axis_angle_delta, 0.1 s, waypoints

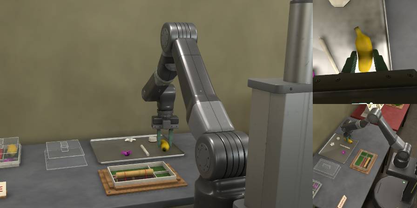R 662 -90 30, 0 0 -100, -22 -97 0, 37. Base. Camera -664 474 504, 91 -36 -20, -36 -93 2

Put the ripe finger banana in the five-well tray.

position: 0.0 0.0 0.0; gripper: 3.5
